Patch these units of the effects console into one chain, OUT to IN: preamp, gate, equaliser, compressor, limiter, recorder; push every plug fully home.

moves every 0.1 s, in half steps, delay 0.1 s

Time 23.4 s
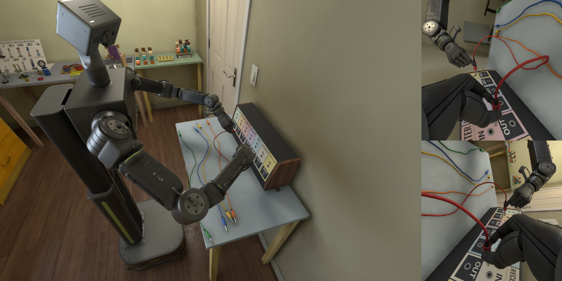C544 R545672408554581524462498592003t513528604i514549606m505538553r492535548l482535543e485630321 L530673458558581509482502598003t513471604i513450605m505462553r492464547l482465543e434635506

hold
Rt504514496r500501499l500501499
hold
hold
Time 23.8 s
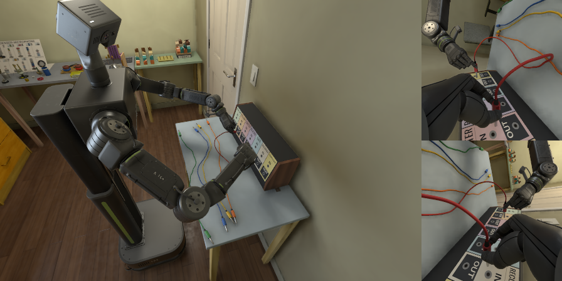C544 R546672409554581524462497592004t514527605i514549606m505538553r492535547l482535543e485630321 L532673457558581509482502598003t513471604i513450605m505462553r492464547l482465543e435635505

hold
hold
R503500501 L496510500499500498500
R505500502 L495522498
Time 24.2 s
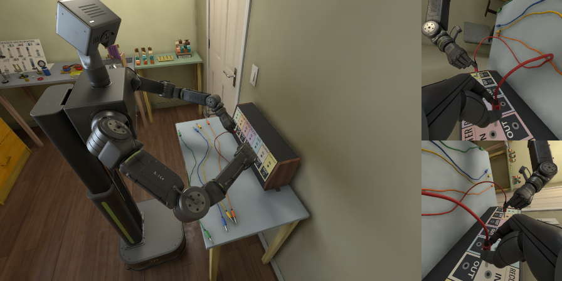C544 R546672409554581524462497592004t514527605i514549606m505538553r492536547l482536542e485630322 L531673457558581509482502598003t513471604i513450605m505462553r492464547l482465543e435635505

R508500503501500497500 L493538499501502497500
R511500504 L495546498501502497500
R513500505500500496500 L496554500
R515500504 L502554499
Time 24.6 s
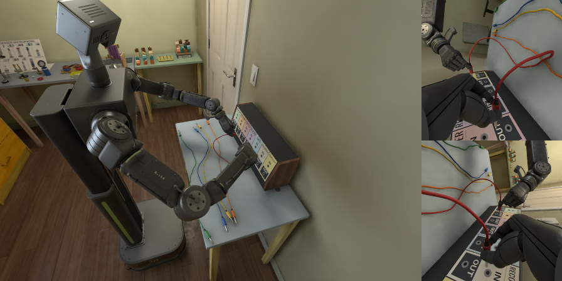C544 R548672409555580525462497592004t514527605i514549606m505538553r492536547l482536542e486630323 L531680457559580508483502599003t513471604i513450605m505462553r492464547l482465543e434638503

R513500505t501514495r499501500 L510544502501500497500
R511502504 L515532504
R512502503 L518518505
R512502503 L518508505
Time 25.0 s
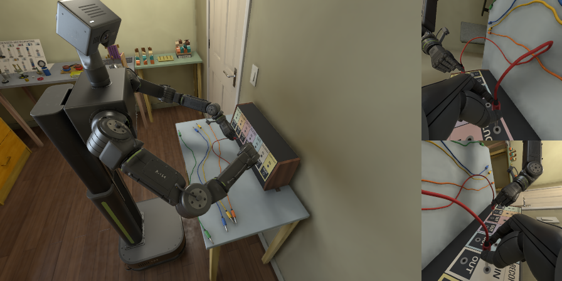C544 R551673410555580525462498592004t514527604i514549606m505538553r491536547l482536542e487630325 L533687458560580508483502599003t513471604i513450605m505462553r492464547l482465543e435640500

R512500503 L516502506500500500500
R511500504 L515502504
R511502504 L512502503
R510502502 L510500502
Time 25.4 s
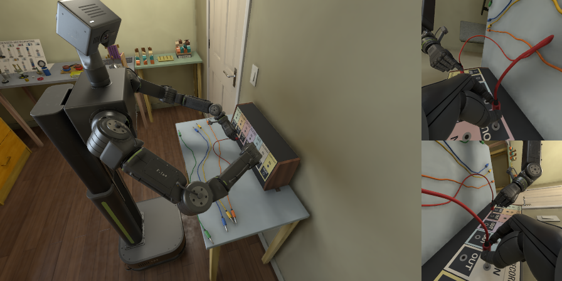C544 R553673411555580525462498592004t514527604i514549606m505538553r491536547l482536542e487631327 L536688458560580508483502599003t513471604i513450605m505462553r492464547l482465543e438640498

R505500502 L505500502
hold
hold
R498498501
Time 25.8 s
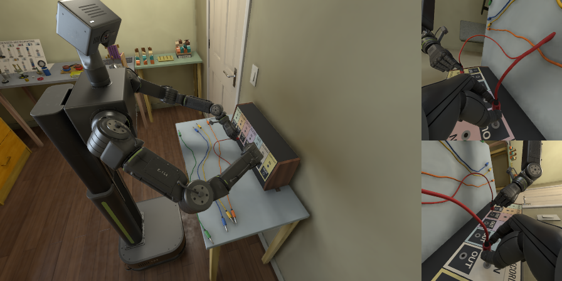C544 R554673411555580525462498592004t514527604i514549606m505538553r491536547l482536542e488631328 L537688459560580508483502599003t513471604i513450605m505462553r492464547l482465543e438640497

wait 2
R500500500t502522491i503478490m500500501l500499501 L501498502t504479491i504520491
R504500500t504531485i506470483 L505498502t505470485i506528484
R512502503i506469482 L511500504i506528484
R518502505t504531484m500500499 L518502505
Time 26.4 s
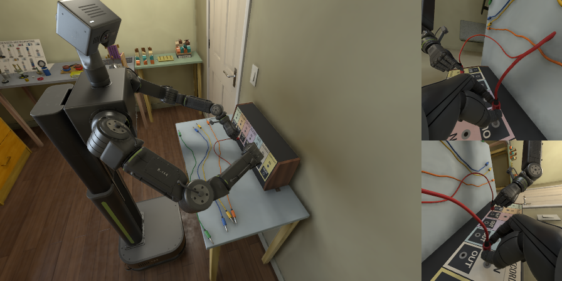C544 R555674411555580525462498592003t513528604i513548605m505538554r491536547l481535543e488631329 L538688459560580508483502599002t514471604i513451605m505462553r492464547l482465543e439639497

R523502508 L523504508t504470485
R527504508l501501500 L527506508r499499500
R533508510 L533508510
R534510509 L533510510
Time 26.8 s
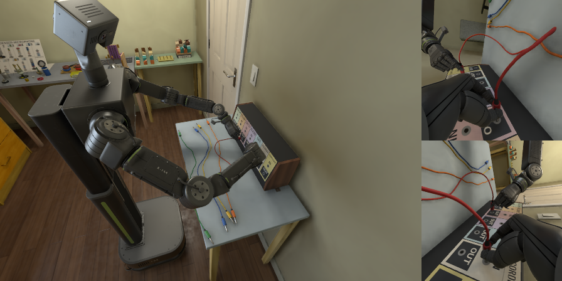C544 R558674412555580525461498592002t515529604i513548606m505538553r491536547l482535543e489631334 L541688460560580508484502599002t516471604i514451605m505462553r491464547l482465543e443639493

R531508506 L529506512
R531508506t500530485 L529508512
R531510506
L526512510
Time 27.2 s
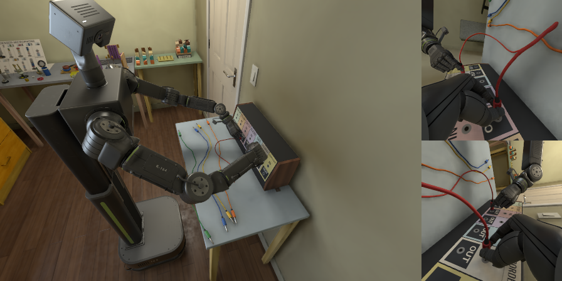C544 R559674413555580525461498592002t517529604i514548606m505538552r491536547l482535543e490631337 L543688460560580508484502599002t519471604i514452604m505462553r491464547l482465543e445638491

L518510507
hold
hold
hold
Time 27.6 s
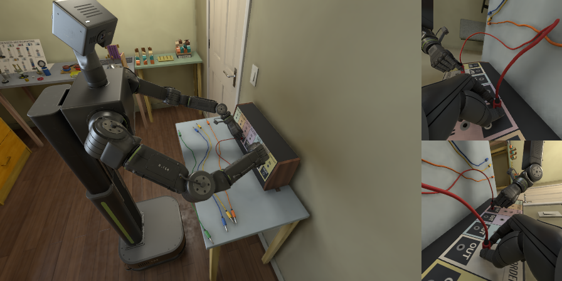C544 R561674413555580525461498592002t517529604i513548606m505538552r491536547l482535543e491631338 L544689460560580508484502599002t519471604i514452604m505462553r491464547l482465543e446638490

R517504504 L516508506
R519504505 L521508508
hold
R519506505
R519506505
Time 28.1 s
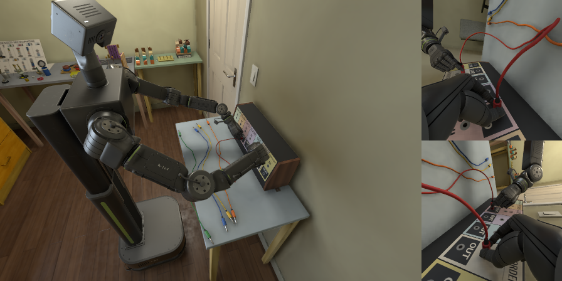C544 R561674413555580525461498592002t517529604i514548605m505538552r491536547l482535543e491631339 L544688460560580508484502599002t519471604i514452604m505462553r491464547l482465543e446638490

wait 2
R514504503t499516494i503483493 L514508507t498484494i502514494
R510504502t499500500i500499500 L509506505t500501500i500501500
R506504499t500499500i500501500 L504506505i500499500
R502504499t499499500i498501500 L502506504t499501500i500499500
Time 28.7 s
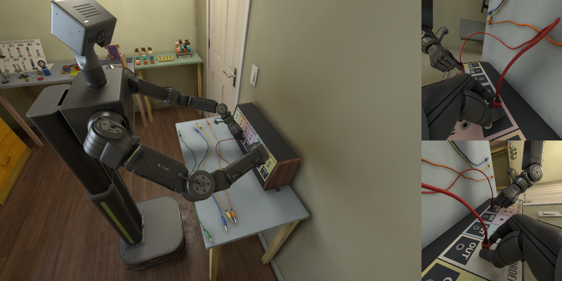C544 R561674413555580525461498592004t518527604i514550606m505538552r491536547l482535543e491631338 L545689461560580508484502599003t520472604i513451604m505462553r491464547l482465543e446638490

R495502498t499498500i499501500 L494502501t499502500i500499500
R488494497t499497500i499502500 L486494497t499503500i500498500
R482478495t498493500i500508499m500499504r500498502l500498502 L481480497t497507500i500494500m500501503r500502502l500501503
R479462492502502499500t497495500i500508499r500499502l500499503 L476464500t496505500i500492500m500502504r500501502
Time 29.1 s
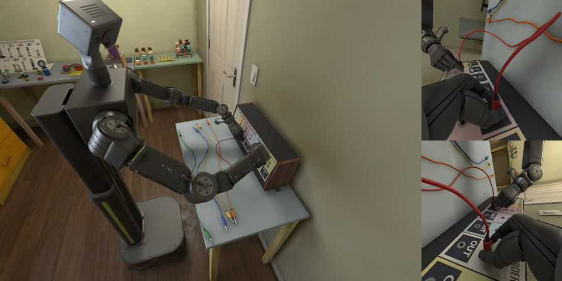C544 R562675413555580525462498592008t517525604i513552606m505538553r491536547l482535543e490631335 L545689461560580508483502599007t519475604i513448604m505462553r491464547l482465543e444639492

R471450482505512496500t497497500i500505499m500499507r500498505l501498504 L462448514t495503500i499495501m500501506r500502505l501501505e472484551
R462450466508526492500t497499500r500500504l500499502 L446438532t496501500i499499501m500500505r500500504
R451466447514540487500t498500500i500499500m500500505r500500502l500500501 L431450558500492500500m500499505r500500502l500500502
R443486433521550482500m500500502r500500502l500500501 L420470578502482499500i500501500m500500502r500500502l500500501
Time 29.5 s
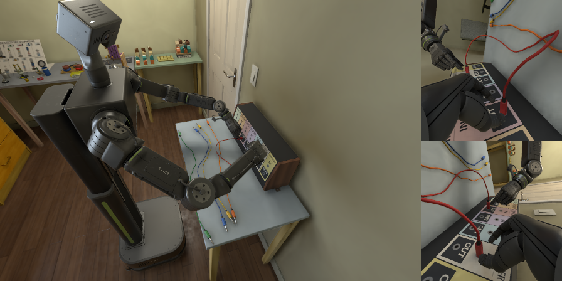C544 R557668409559578521470497595014t514521604i513559605m505536560r491535552l482533547e487629324 L539681464560580509483502598014t514479604i512442605m505464559r491466552l482466548e437636502

R438506427525552476500m500500502 L423490583506466498500t499500500m500500502l500500501
R438520427527554471500l500500501 L431502578507452497500
R441530428521554469500r500500502l500500501 L441508571507442495500r500500502l500500501
R446536425516558471500l501500501 L446512567508438492500
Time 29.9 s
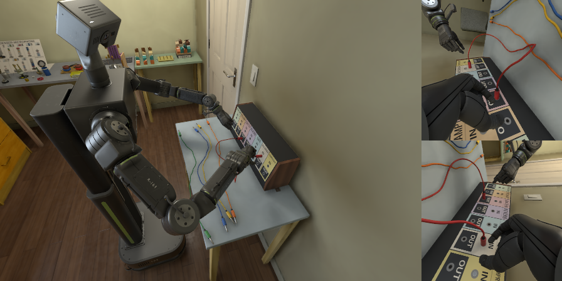C544 R548669397573567511498486599014t513521604i513558605m505536562r491534553l481533548e470638310 L527680477557579523464499593014t513479604i513442605m506464562r491466554l482467549e423635512

R453540422507564475500l501500501 L449514568508436492500
R456546419501568482500r500499501l501500501 L450518567510436493500
R461548419494572492500 L451520569510434493500
R463550424489572500500l500500501 L452522571510434493500
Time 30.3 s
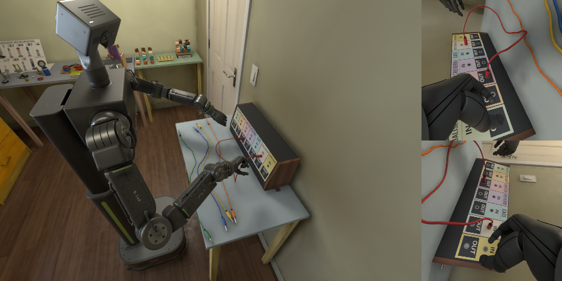C544 R541674386581557489528480594014t513521604i513558605m505536562r491534555l482533549e447657315 L518682489548575545434497575014t513479604i513442605m506464562r491466555l482467549e412642511

R465548430488572507500 L453524573510432493500
R468548435488572514500 L453526573510432493500
R468546442490570517500 L455528572510432493500
R470548445492570521500 L454530570510434493500
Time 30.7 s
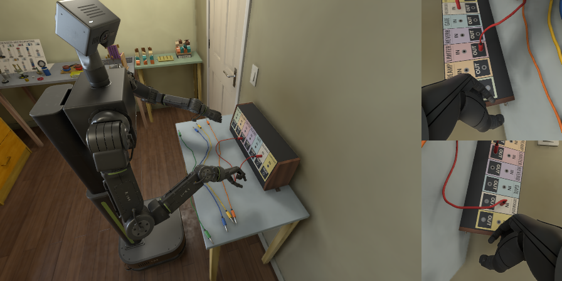C544 R536681373568558456562486577014t513521604i513558605m505536562r491533556l482533550e434666330 L510686501530571563411497546014t513479604i513442605m506464562r491466555l482467549e405649506

R471548447494568522500e486520580 L454534570511434495500
R473548448497566523500e510510554 L455536567511434495500
R477546451499562518500e522504532 L461536562509438496500
R480544454499556513500e519502529 L466534554509446496500
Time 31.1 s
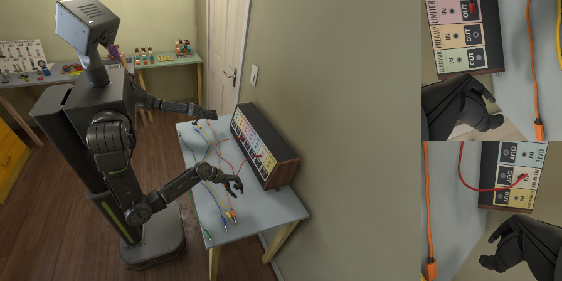C544 R531689364541563434586496550014t513521604i513558605m505536562r491533556l482533550e433669339 L503691513508567574401499511014t513479604i513442605m506464562r491466555l482467549e404655499

R481542460499544507500e508502523 L471530545506460498500
R481538467500530504500 L474528535504472500500
R485532476 L481524526503484501500
R488524483 L487518516
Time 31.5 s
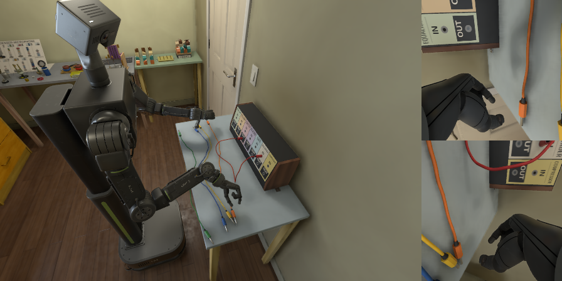C544 R528695358522564427596500529014t513521604i513558605m505536562r491533556l482533550e433669342 L498696520492565576401500489014t513479604i513442605m506464562r491466555l482467549e404658495

R493516490 L492512508
hold
hold
hold
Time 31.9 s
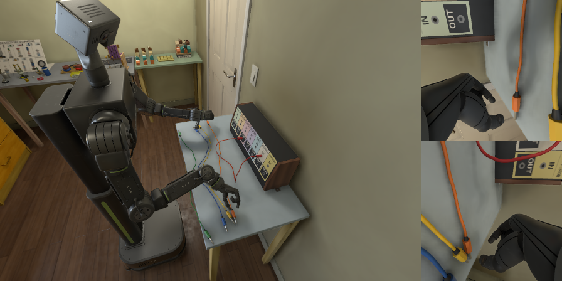C544 R527698356521564426596500527014t513521604i513558605m505536562r491533556l482533550e432669342 L497698522490564576401500487014t513479604i513442605m506464562r491466555l482467549e404658495

hold
R502504499500494500500t500496500i500504500 L499508498
R506512499500488500500 L500518496
R509526501500478500500 L502536495
R508538499500474500500 L501546493
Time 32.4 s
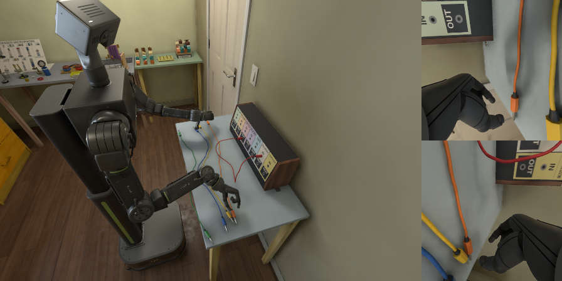C544 R528699356523564427595500531019t513518604i513561605m505536562r491533556l482533550e433669340 L497700522490564576401500487014t513479604i513442605m506464562r491466555l482467549e405658494

R506540499500480500500 L500546496
R502532499 L498538496
R495522498 L497524499
R488514498
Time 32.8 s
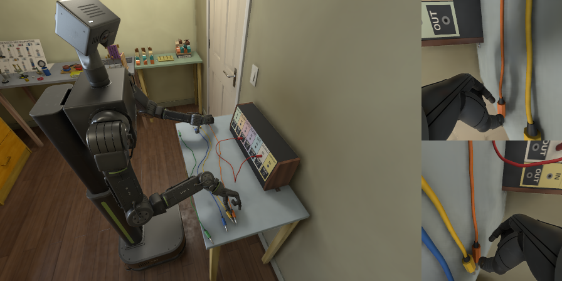C544 R529705356531564430592500540020t513517604i513562605m505536562r491533556l482533550e432668337 L497707521490564576401500487014t513479604i513442605m506464562r491466555l482467549e406660491

R485510496
R485510496
R487510495
R490508498
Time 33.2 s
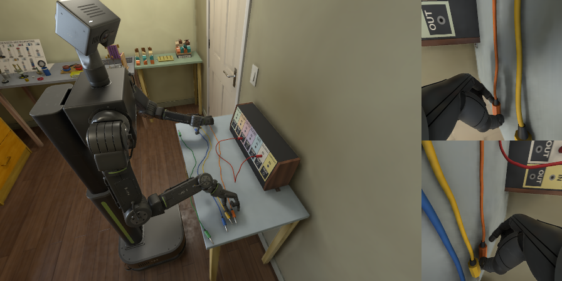C544 R527707356531564430591500540019t512518604i513562605m505536562r491533556l482533550e430668336 L497708521490564576401500487014t513479604i513442605m506464562r491466555l482467549e406660491

R493506499
hold
hold
hold
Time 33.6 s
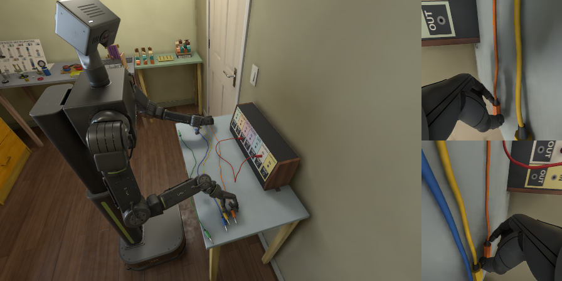C544 R526708356531564430591500540019t513518604i513562605m505536562r491533556l482533550e430668336 L497708521490564576401500487014t513479604i513442605m506464562r491466555l482467549e406660491

Rt500502500i499498500 Lt500498500i500503500l501501501
Rt500504500i500496500 Lt500496500i500505500
Rt500504500i500496500 Lt500496500
Rt500504500i500495500 Lt500496500i501505500
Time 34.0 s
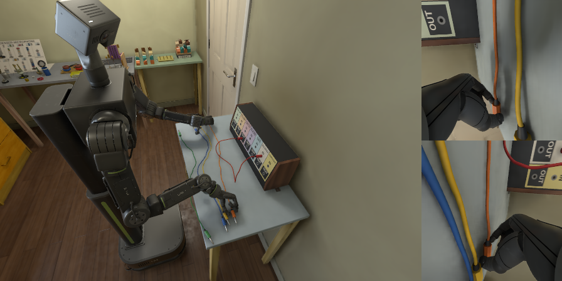C544 R526708356531564430591500540015t513521604i513559605m505536562r491533556l482533550e430668336 L497708521490564576401500487009t513476604i513446605m506464562r491466555l482467550e406660491

Rt500503500i500496500 Lt500496500i501505500
Rt500503500i500495500 Lt500496500i501505500
Rt500503500i500495500 Lt500498500i500502500
Rt500503500i500495500 Lt500496499i500505498l500500499
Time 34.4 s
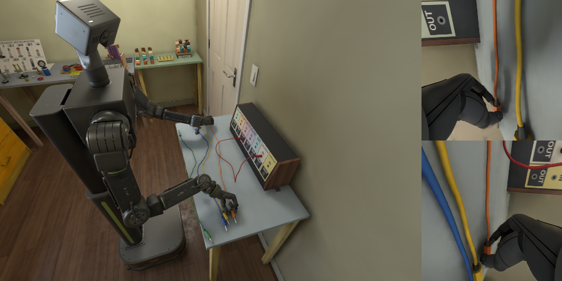C544 R526708356531564430591500540009t513524604i513553605m505536562r491533556l482533550e430668336 L497708521490564576401500487005t513474605i513449606m506464562r491466555l482467550e406660491

Rt500504500i501495500 Lt500491497i501510496m500500498r500500498l500500498
Rt500504500i501495500 Lt501487496i502513495m500500497l501500498
Rt499500500i500499500 Lr500500498l501500498
Rt500504499i500494498r500500499 Lt501487496i502512496m500500497r500500498l501500498
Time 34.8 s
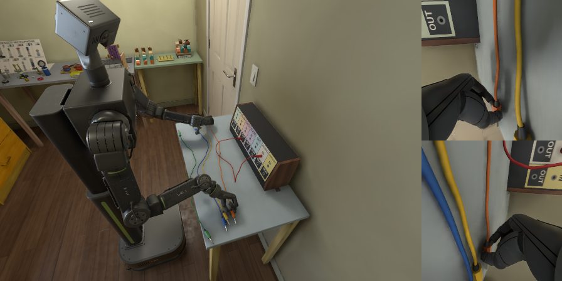C544 R526708356531564430591500540005t513526605i513550606m505536562r491533556l482533550e430668336 L497708521490564576401500487003t513473604i513451605m506464560r491466554l483467548e406660491

Rt501510497i501490496m500500498r500500498l500500498 Lr500500498
Rt501514496i502487495m500500497r500500497l501500498 Lm500500497r500500498l500500498
R499496498500498500500t502513496 L499496498
R497484499500494500500t502514496m500500497r500500498l501500498 L499482498m500500497r500500498l500500498
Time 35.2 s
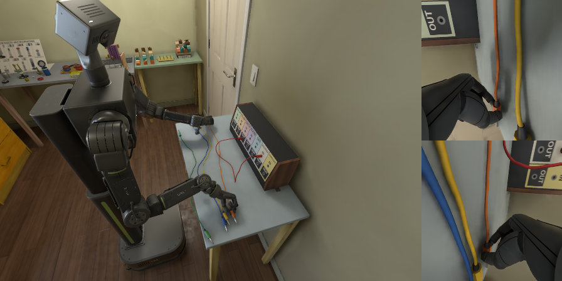C544 R527708356531564430591500541003t513527604i513548605m505536560r491533553l482533548e430668336 L497708521490564576401500487003t513473604i513451605m506463556r492466551l482467546e406660491

R497470499500490500500r500500498 L500466496500506500500
R500458504502478504500m500500497r500500498l500500498 L503450481498518501500
R502450510504466505500 L509440466494534502500m500499498r500499498l500499499
R506444519505452507500m500500497r500500498l500500498 L518436445493548503500
